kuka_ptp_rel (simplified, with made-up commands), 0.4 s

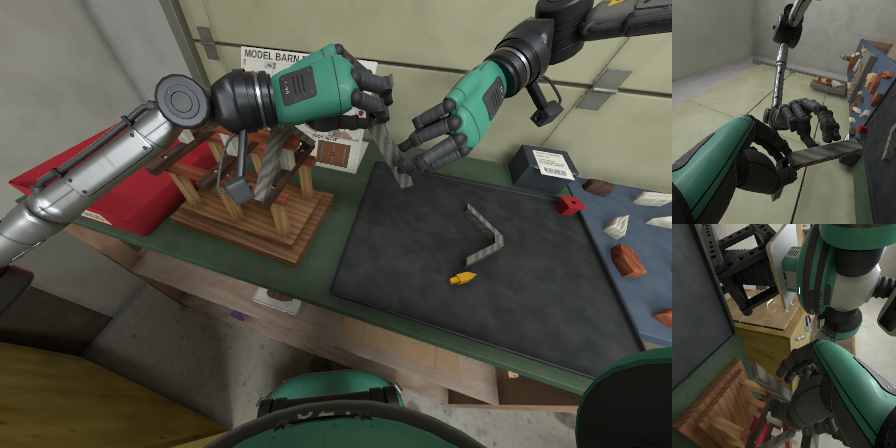R joints -26 128 29 103 -2 75 14, 426 -142 244, 31 70 -65, -93 35 -7, 30, tips 15 25 124, 22 70 126, 6 70 126, -10 40 66, -21 39 59. L joints 67 41 -54 118 107 -27 -65, 451 -85 289, 48 -72 -51, 36 69 -63, 15, tips 15 -34 126, 21 -64 127, 4 -64 127, -10 -40 67, -22 -39 59. Torso joints 241. Base. Camera 136 -7 446, 62 -6 -78, -9 -100 1

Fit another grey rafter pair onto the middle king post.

R: PTP_REL {A1 6.68, A2 -4.26, A3 -2.63, A4 -0.01, A5 -1.85, A6 5.67, A7 2.92}
R: GRIP(30.5)
R: SET_index({index_x 1.1, index_y -1.1, index_z -0.7})
R: SET_middle({middle_x 0.9, middle_y 0.2, middle_z -0.1})
L: PTP_REL {A1 -0.16, A2 -0.02, A3 0.16, A4 -0.14, A5 0.25, A6 -0.13, A7 -0.30}
L: GRIP(0.5)
